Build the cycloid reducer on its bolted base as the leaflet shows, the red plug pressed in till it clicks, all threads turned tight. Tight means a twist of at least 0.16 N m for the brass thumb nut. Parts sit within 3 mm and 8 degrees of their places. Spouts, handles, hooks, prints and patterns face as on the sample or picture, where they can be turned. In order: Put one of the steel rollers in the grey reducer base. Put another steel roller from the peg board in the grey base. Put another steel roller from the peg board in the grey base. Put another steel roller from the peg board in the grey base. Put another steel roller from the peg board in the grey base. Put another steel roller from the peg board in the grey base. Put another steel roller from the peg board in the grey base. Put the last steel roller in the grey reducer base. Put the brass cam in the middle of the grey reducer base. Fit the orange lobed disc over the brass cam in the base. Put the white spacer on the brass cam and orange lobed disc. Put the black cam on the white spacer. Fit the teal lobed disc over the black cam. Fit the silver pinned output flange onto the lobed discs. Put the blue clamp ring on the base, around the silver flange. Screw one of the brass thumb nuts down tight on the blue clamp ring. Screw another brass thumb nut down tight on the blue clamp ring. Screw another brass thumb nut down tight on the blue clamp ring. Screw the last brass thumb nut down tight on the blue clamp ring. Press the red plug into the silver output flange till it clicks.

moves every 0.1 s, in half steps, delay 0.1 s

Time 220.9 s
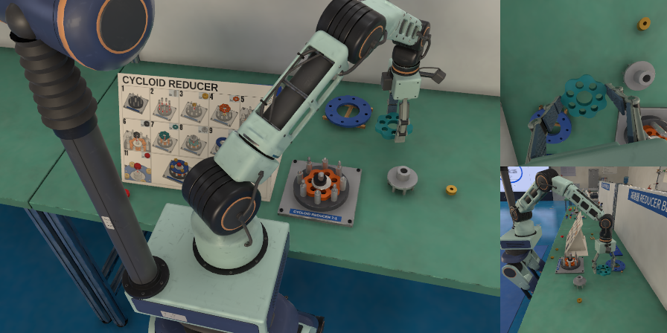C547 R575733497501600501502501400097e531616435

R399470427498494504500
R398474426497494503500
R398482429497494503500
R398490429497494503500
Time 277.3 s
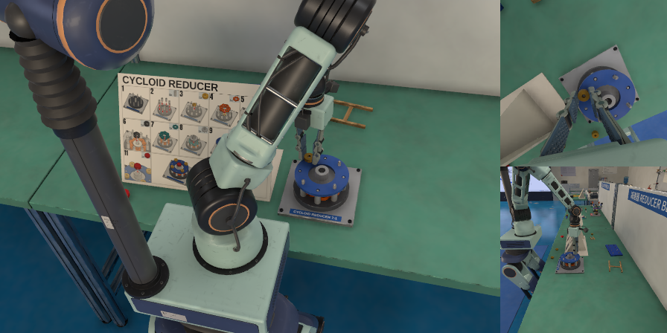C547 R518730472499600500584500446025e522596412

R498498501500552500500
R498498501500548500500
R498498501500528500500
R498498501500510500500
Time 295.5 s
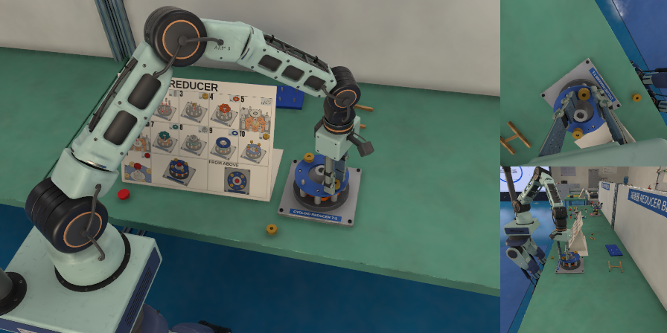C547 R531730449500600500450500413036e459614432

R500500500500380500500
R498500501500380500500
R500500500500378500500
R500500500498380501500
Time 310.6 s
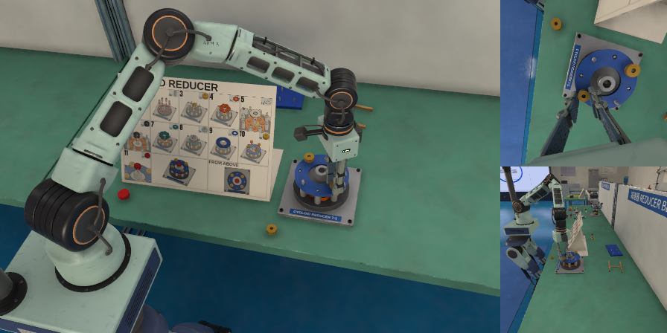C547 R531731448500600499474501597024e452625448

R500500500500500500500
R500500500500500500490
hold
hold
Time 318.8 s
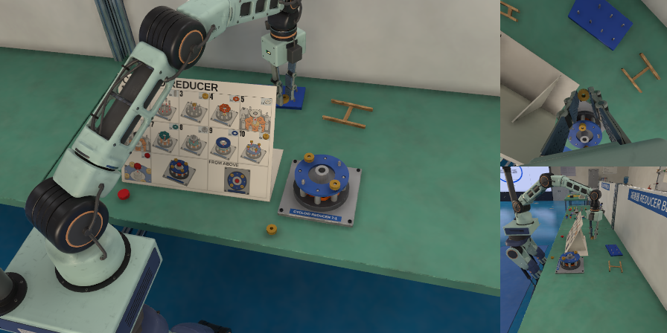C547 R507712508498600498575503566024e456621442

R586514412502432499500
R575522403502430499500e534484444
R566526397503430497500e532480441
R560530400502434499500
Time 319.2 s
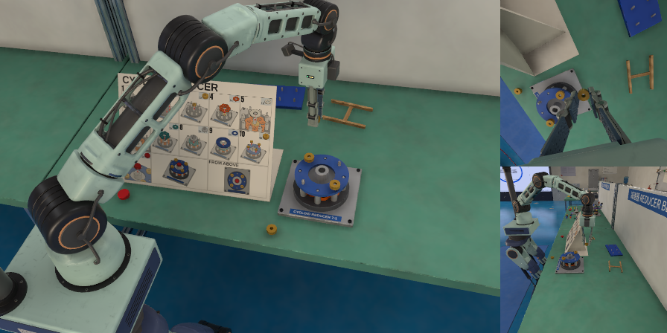C547 R524715488499600498532502595024e465620431

R554532405502440499500
R544532418503448500500
R528530446500466500500
R513530474500484500500
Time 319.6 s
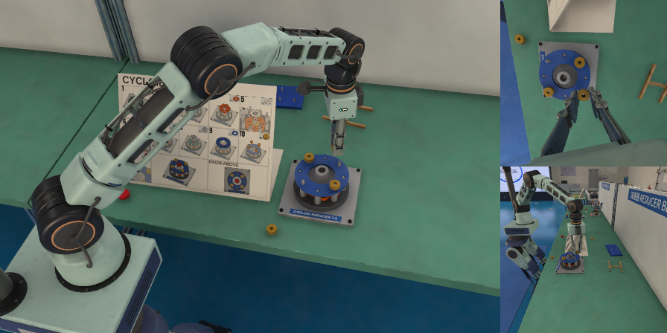C547 R535722469500600500492500600024e472618418

R502520496
hold
hold
hold
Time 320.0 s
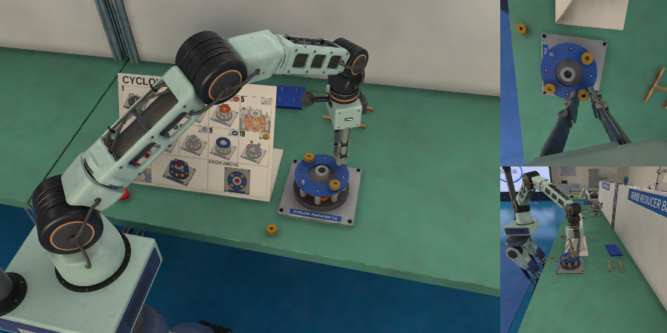C547 R536726468500600500488500599024e474620417

R500500500
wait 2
R500502500
R502506499
R503510497500498503500
R502512499
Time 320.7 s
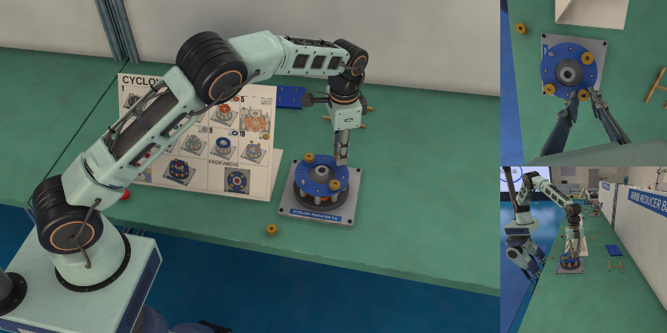C547 R536726468500600500488500599024e474620417

R500512500
R500510500
R500510500
R500512500
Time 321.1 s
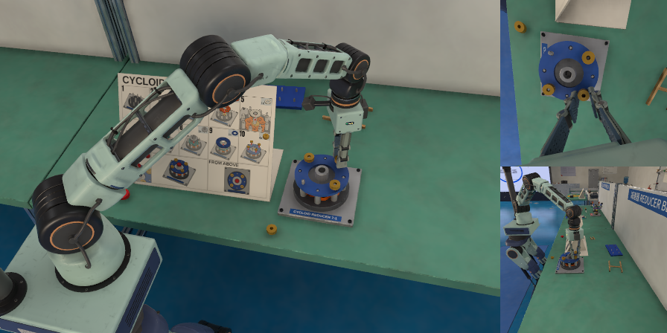C547 R536729467499600500487500599024e475622417

R500510500
R500500500
hold
hold
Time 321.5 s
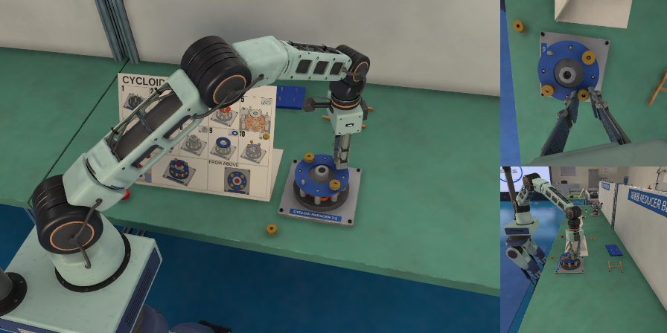C547 R536730467499600500487500599024e476622417

hold
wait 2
R500500500500528500504
R500500500500560500500
R500500500499588498500
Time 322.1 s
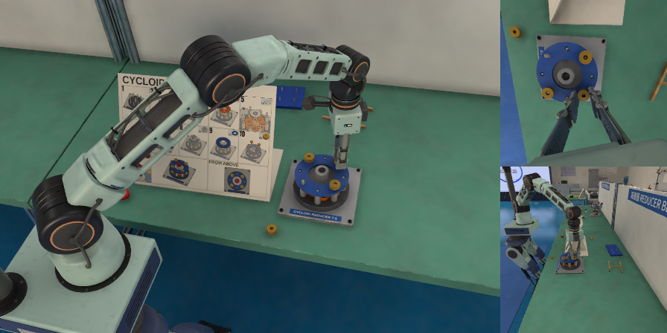C547 R536730467499600500501500600024e475622417

R498500501499608498500
R498500501499616498500
R498500501497620500500
R500500503498622501500
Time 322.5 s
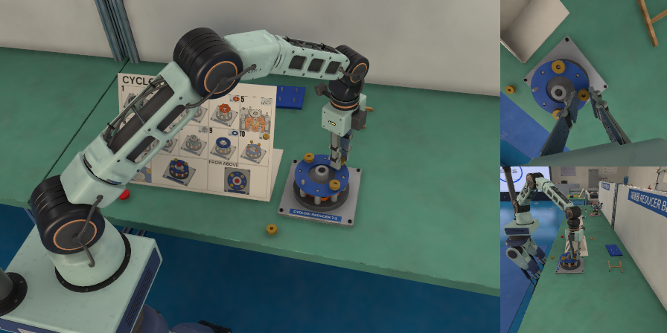C547 R536730467500600500572500569025e472621422

R500500503498622501500
R500500503500620500500
R500500503499618498500
R500500503498622501500
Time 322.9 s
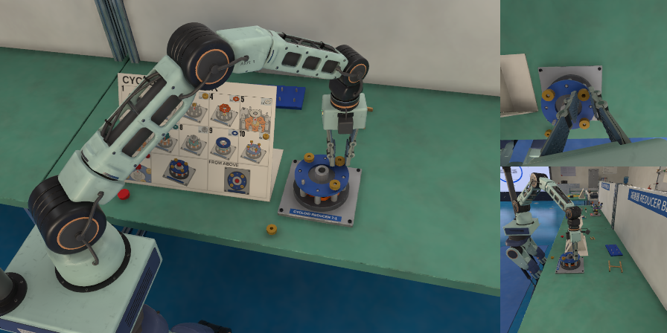C547 R536730467500600500599501486025e469621427

R500500503500620500500
R500500503499620498500
R500500503499620498500
R500500503500620500500
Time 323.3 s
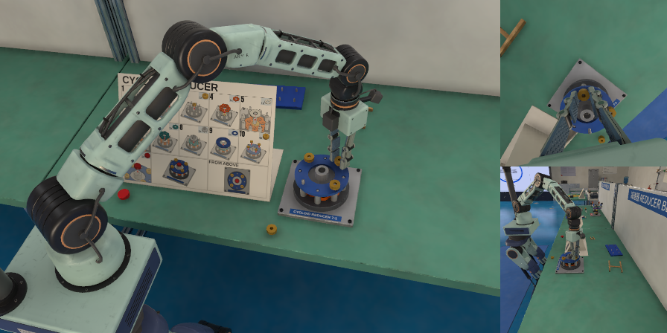C547 R536730467499600500550500414025e466622433

R500500503500618500500
R500500503497620500500
R500500503497620500500
R500500503499620498500e484516531
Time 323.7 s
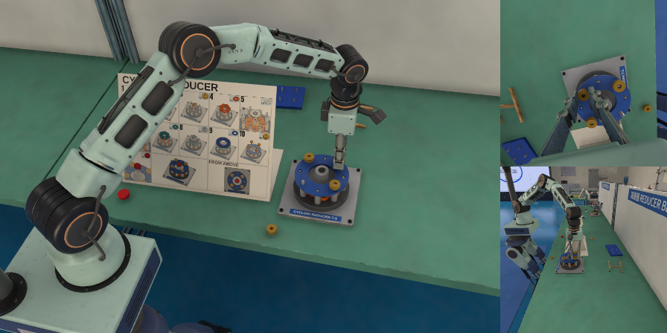C547 R537730467499600500465499406025e462624438

R500500503499620498500
R500500503499622498500
R500500503500620500500
R500500503500620500500
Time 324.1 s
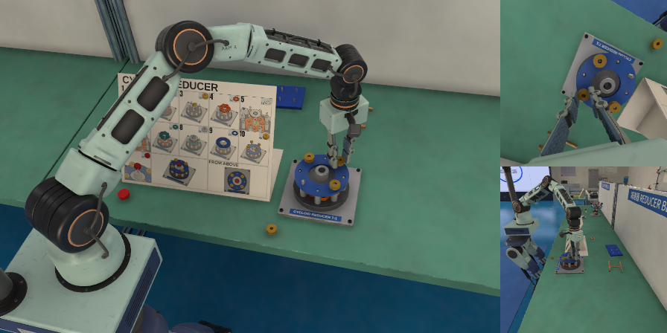C547 R537730467499600500405499469025e459627444

R500500503499622498500
R498500504498618501500
R500500503498620501500
R498500504499622498500e488522523
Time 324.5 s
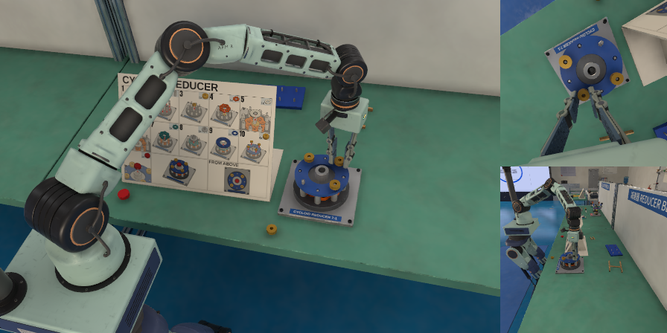C547 R537730467499600500417499555025e457631448

R498500504499614498500
R498500504500580500500
R497500503500548500500e492522519
R497504500498534501500e483554537
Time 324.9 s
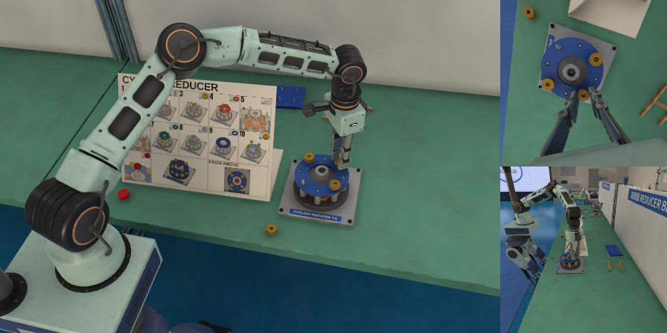C547 R537730467499600500473500596025e455635451

R497502503498524501512e477584547
R497500505500512500500e482568535
hold
hold
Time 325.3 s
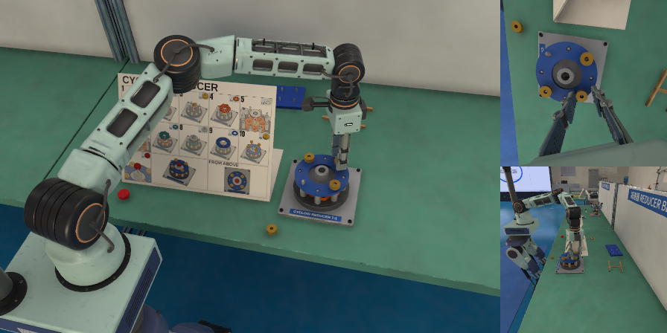C547 R536730468499600501487499599037e451647459

hold
R499502498
hold
hold
R500500500500496500500
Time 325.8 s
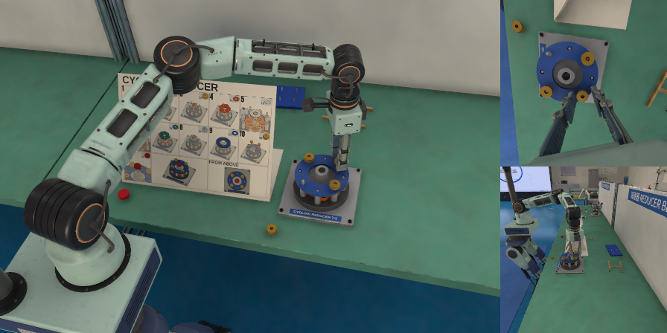C547 R536730468499600500487500599037e451648459

R500500500500474500500
R502500499500444500500
R502500499500414500500
R500500500500390500500e503488495
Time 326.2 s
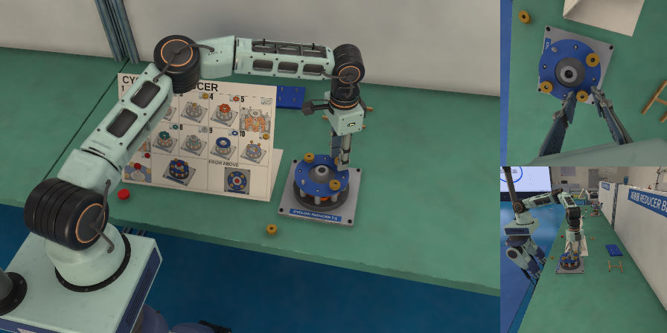C547 R536730467499600500467500595037e451647459

R500500500502380499500
R500500500503380500500e502486493
R502498499501380502500
R500500500500380500500
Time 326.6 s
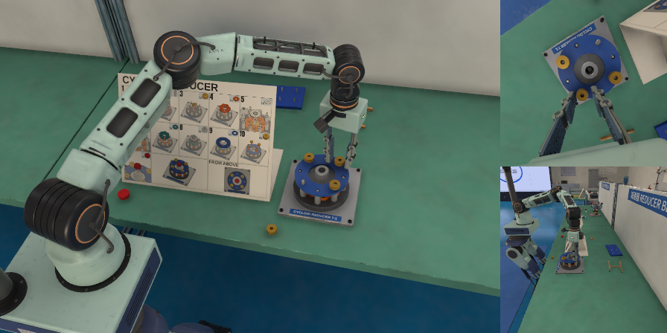C547 R536730467499600500407499538037e452644457

R500500500502380499500
R500500500502380499500e504482492
R500500500500378500500
R500500500500378500500
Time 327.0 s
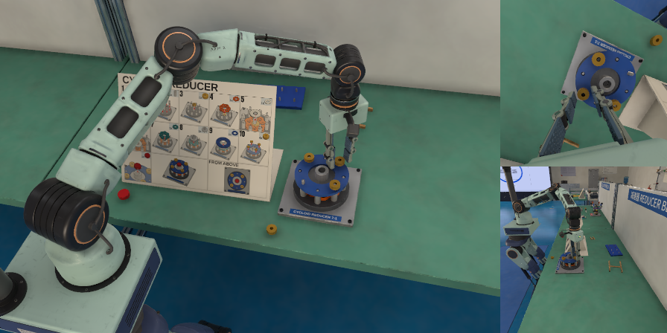C547 R536730467500600500412500452037e453639455

R500498500501378502500e509482485
R500498500501380502500
R500500500502380499500
R500500500502380499500e507482487
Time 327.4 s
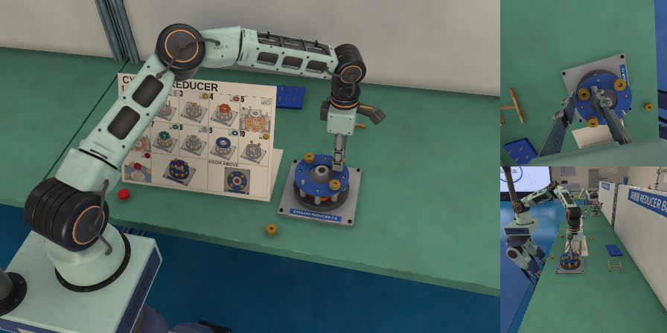C547 R536730467499600500484500401037e455635452

R500500500500378500500
R500500500500380500500
R500498500501382502500
R500500497501382502500e510486481
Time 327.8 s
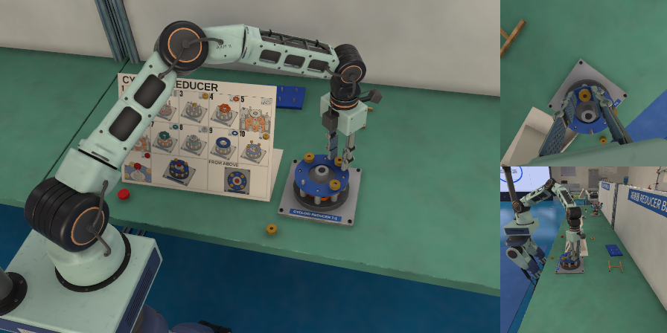C547 R536730468500600500568500426037e456631448

R500500500500382500500
R498500501502380499500
R500500500503382500500
R500500497500382500500e514488479
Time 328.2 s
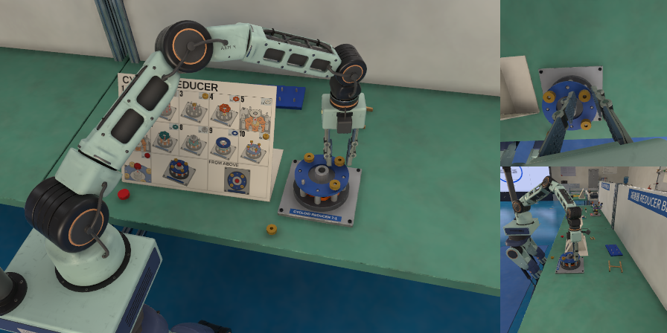C547 R536730468499600500600501507037e459627444

R502500499500378500500
R500498500500382500500
R502500499503380500500e512488477
R501500502503384500500
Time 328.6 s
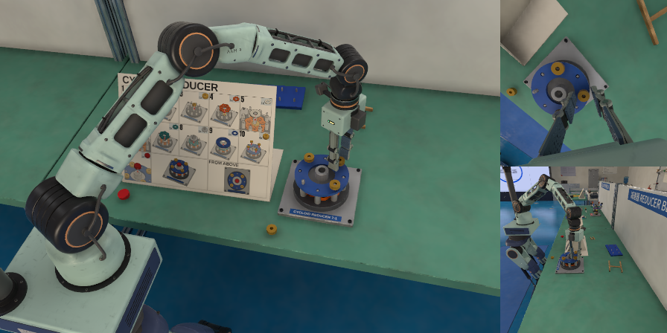C547 R536730467499600500558501582037e462624438

R500500500500406500500
R500500500500436500484
R500500500500468500500
R500500500500490500500
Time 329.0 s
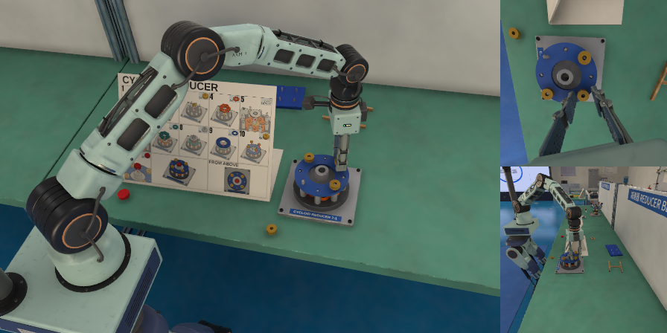C547 R536730467499600500492500600036e465623435

hold
hold
hold
R500500503500500500494
hold
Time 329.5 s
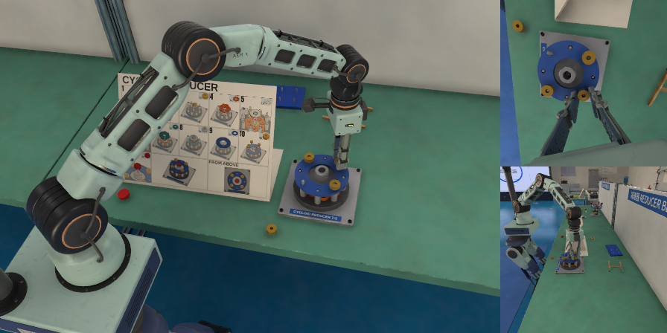C547 R537730467499600500487500599025e465623434

hold
hold
hold
R500500503502528499500
R500500503500558500500
